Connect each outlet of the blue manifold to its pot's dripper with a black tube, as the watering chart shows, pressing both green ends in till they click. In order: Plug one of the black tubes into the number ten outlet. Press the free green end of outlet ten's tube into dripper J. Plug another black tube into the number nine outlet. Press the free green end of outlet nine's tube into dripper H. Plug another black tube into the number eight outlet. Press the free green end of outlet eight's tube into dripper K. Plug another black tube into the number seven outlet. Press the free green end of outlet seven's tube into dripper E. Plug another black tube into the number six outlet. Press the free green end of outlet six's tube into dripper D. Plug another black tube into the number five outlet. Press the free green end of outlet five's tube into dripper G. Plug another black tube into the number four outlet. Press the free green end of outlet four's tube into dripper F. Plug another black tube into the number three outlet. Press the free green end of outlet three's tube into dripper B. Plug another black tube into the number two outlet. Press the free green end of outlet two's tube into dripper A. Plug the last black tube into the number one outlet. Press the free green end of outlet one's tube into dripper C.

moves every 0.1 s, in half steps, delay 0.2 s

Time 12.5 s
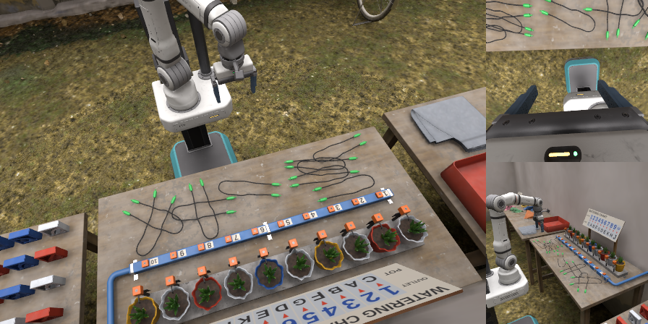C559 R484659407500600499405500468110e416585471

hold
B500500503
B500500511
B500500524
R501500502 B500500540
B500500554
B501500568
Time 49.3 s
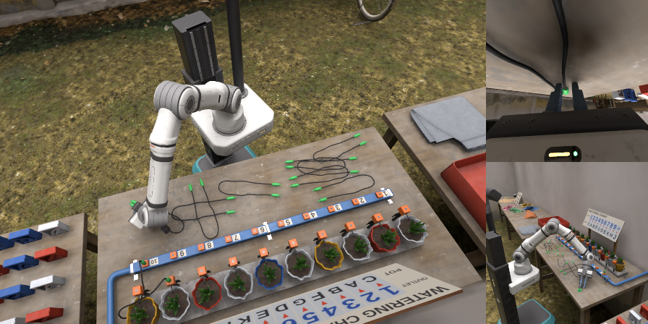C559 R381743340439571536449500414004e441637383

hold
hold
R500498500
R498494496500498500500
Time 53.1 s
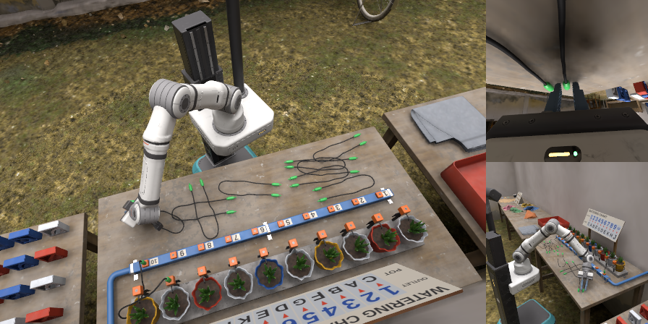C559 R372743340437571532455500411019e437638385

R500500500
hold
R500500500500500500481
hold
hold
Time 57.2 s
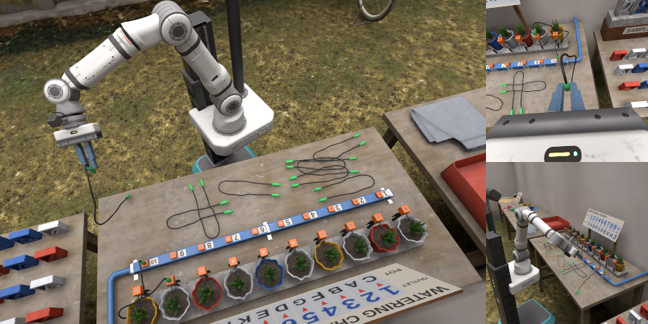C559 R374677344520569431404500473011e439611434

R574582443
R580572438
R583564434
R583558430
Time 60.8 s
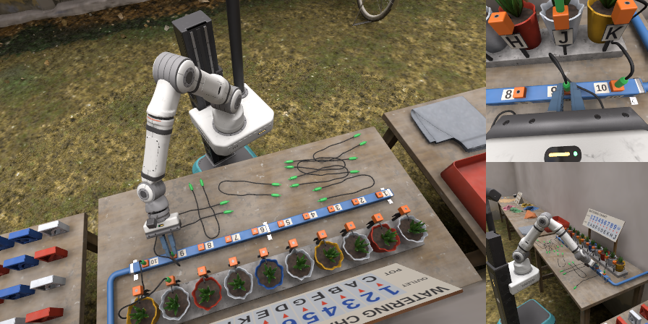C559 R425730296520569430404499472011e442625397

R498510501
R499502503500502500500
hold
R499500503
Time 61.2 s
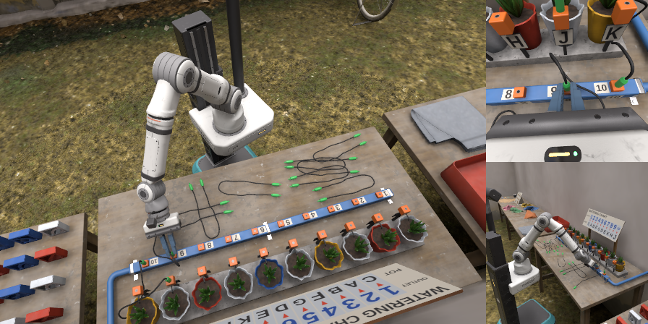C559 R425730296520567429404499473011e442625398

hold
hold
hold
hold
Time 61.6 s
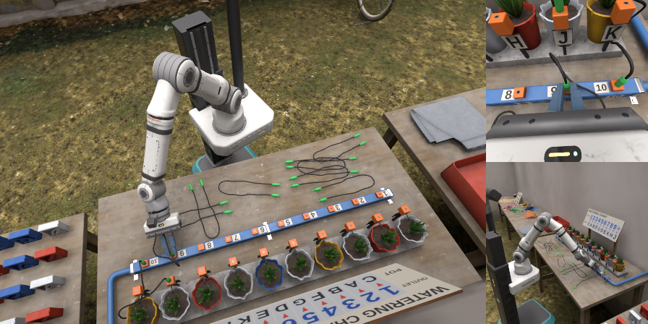C559 R425730296520567429404499473011e442625398

hold
hold
hold
hold
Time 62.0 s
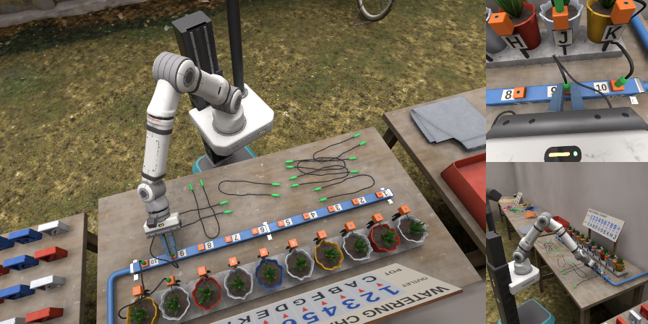C559 R425730296520567429404499473011e442625398

hold
hold
hold
hold
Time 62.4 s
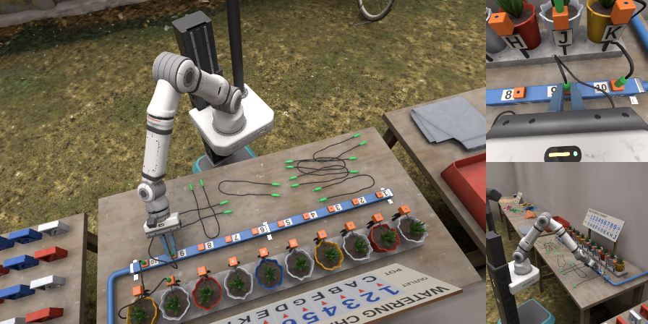C559 R425730296520567429404499473011e442625398

hold
hold
hold
hold
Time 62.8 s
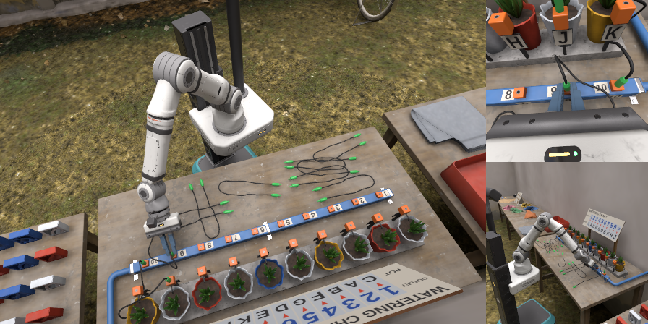C559 R425730296520567429404499473011e442625398

hold
hold
hold
R499500503500500500513
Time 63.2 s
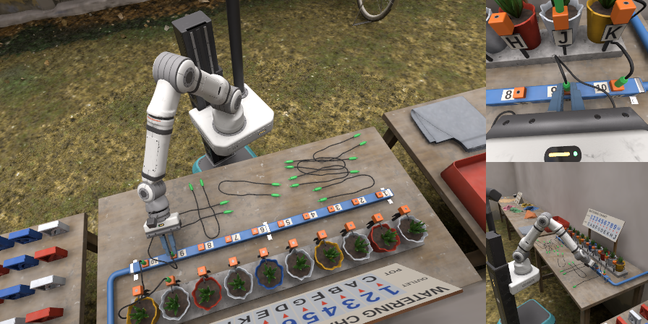C559 R425730296520567429404499473011e442625398

hold
hold
R500500500
R498496505
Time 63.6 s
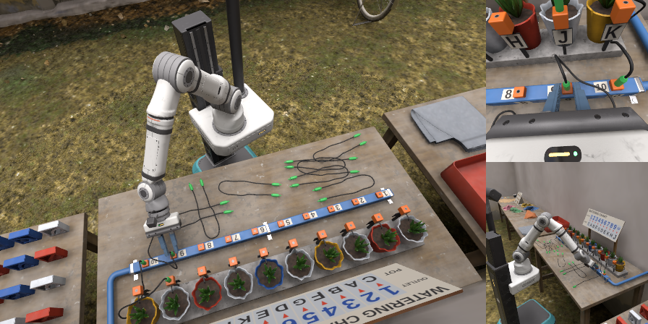C559 R425730296520567429404499473024e442625398

R491486522503498501500
R484478538508496503500
R478480545518494504500
R477486546526492507500
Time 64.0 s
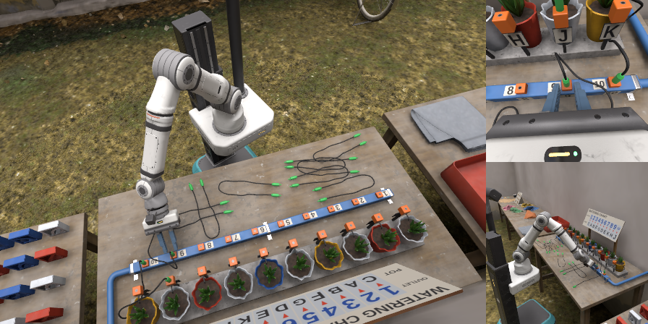C559 R422727302520571432404499471024e442622402

R476490544531490508500
R472494546535490511500
R467496549539488514500
R463496555543486518500
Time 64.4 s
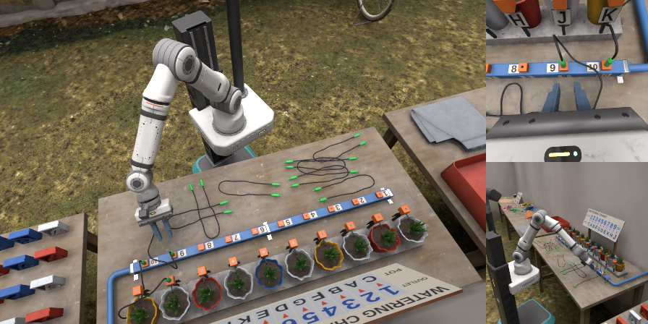C559 R416725312518586452407500464024e442620406

R460498561550484522500
R457502565552484522500
R453504565551484525500
R453506565551482528500
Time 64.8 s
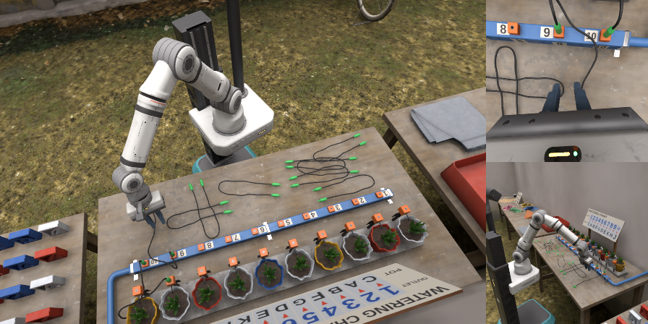C559 R408725324509598482411500455024e442620405

R454508564551482530500
R456510563550484531500
R456514563548484531500
R456518563547482534500
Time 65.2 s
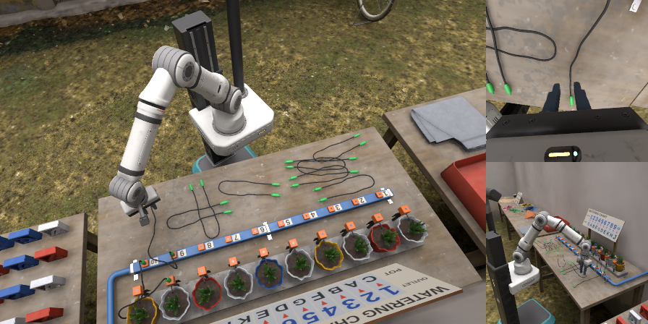C559 R398727338487597519417500444024e442623400

R457522561547482534500
R462526553543484532500
R471530540534486527500
R485526523524490519500
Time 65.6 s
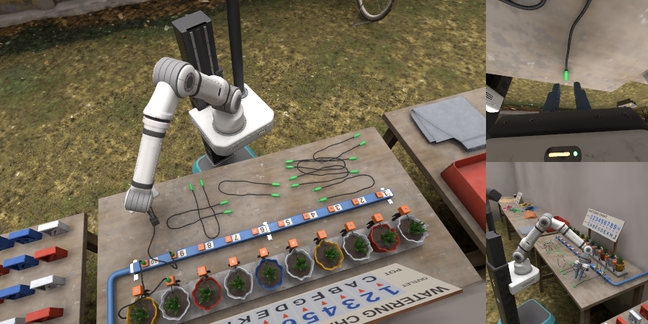C559 R387732351458578547426500433024e441628393

R496514509512496510500
hold
hold
hold
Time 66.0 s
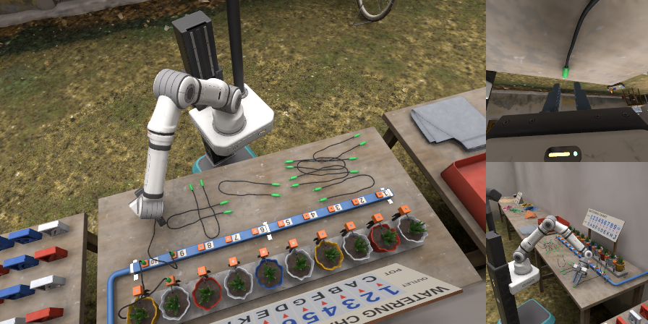C559 R386735353452571551427500431024e441632389

hold
R501506502501510502500
R501510502502518504500
R499512498504522503500
R500512500503522501500
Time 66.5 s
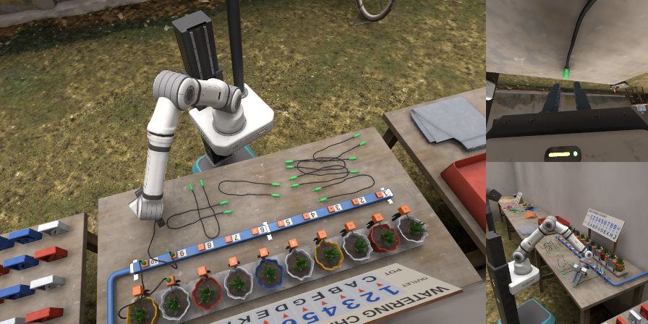C559 R386736353454570555423500436024e440634387

R498514501503514501500
R500516500
R502520499500500500500
R500522500
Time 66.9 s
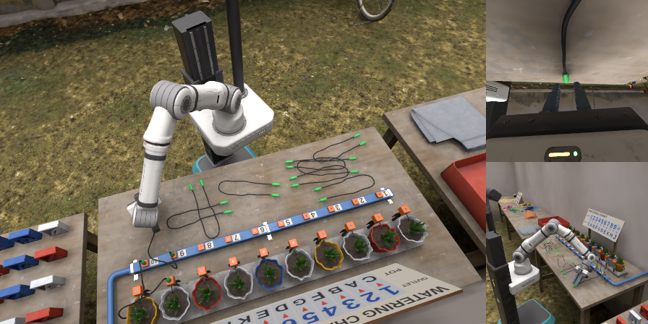C559 R386739353460568561417500445024e438638384

R498516501
R500508500
hold
hold
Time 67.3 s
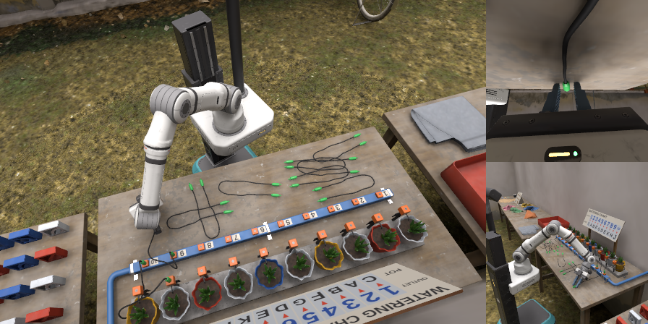C559 R386742353460569561417500445024e437640382

hold
R500500500500500500476
hold
hold
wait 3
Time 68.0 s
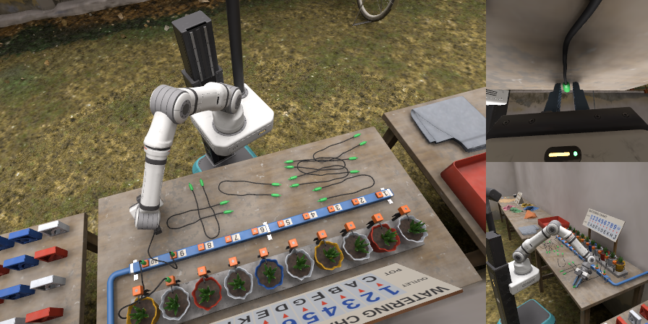C559 R386742353460569561417500445012e437640382

hold
hold
R502476499
R505448497496500497500
R515424490486502491500
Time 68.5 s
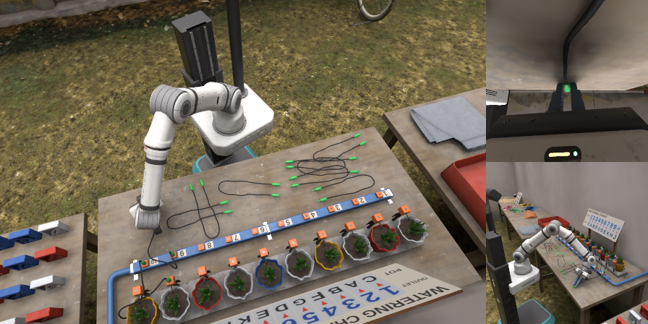C559 R387739353460569560417500445012e438639383

R524412481477504485500
R535412468469504480500
R548418457464504478500
R558428447461504477500
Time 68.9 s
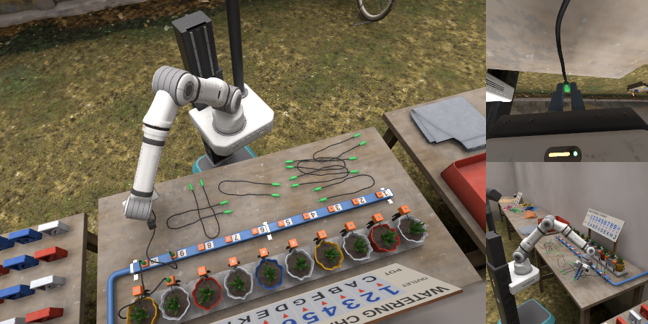C559 R393720348470583547416500446012e442628394

R567436443460504476500
R571446434459504474500
R578454428457504473500
R579464423455504474500
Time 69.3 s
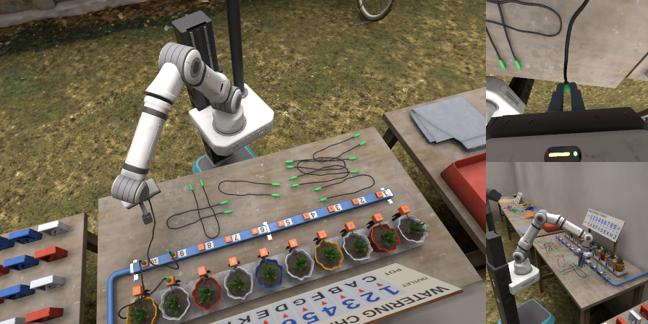C559 R406708337486596523414500448012e448619404

R580470420455504474500
R581478417455504474500
R582484415453504475500
R581490413453504475500
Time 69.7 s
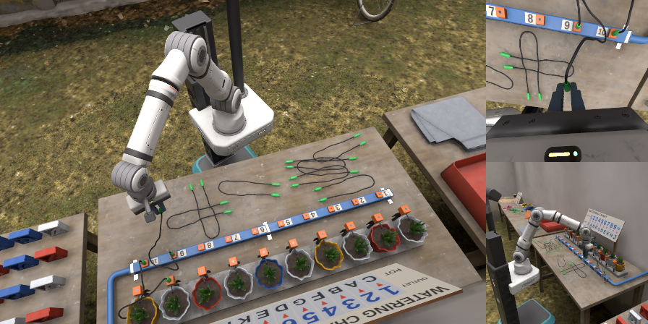C559 R424701319505599491413500451012e452616409

R578494412453504475500
R576500411453504475500
R572506409453504475500
R566512410456506476500
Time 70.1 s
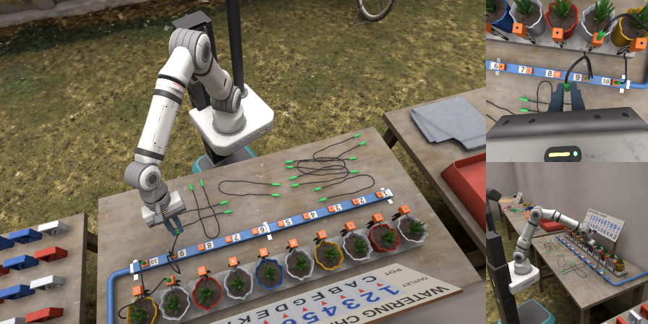C559 R443699298524585454412500453012e454615409

R555516415459506478500
R540516434468504485500
R523514454477502490500
R510508477
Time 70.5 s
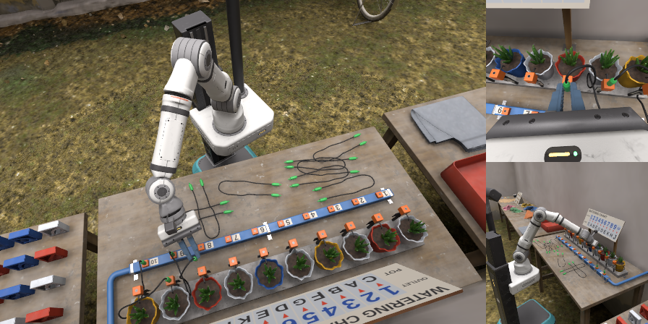C559 R454702282533566433410500456012e455619403

R503506492
R500502500498500501500
hold
R501500502
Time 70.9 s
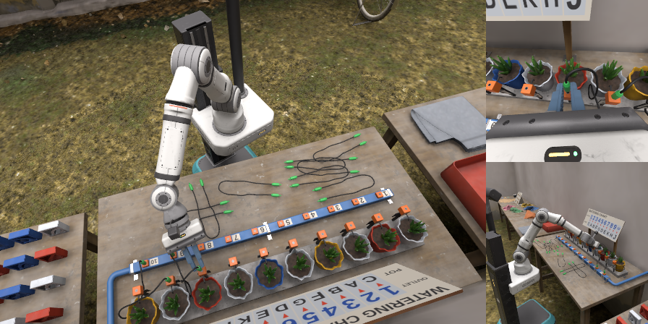C559 R455703280534563430410500456012e455620400

hold
R500508500497500499500
R499516498496500497500
R499518498
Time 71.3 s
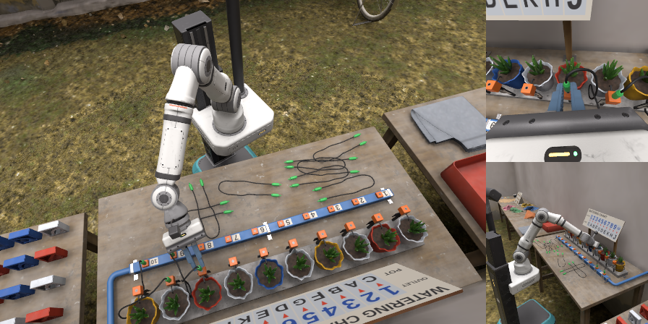C559 R455704280534562430410500456012e455620400

R500514500
R501516502
R500520500501500502500
R500528500504500503500
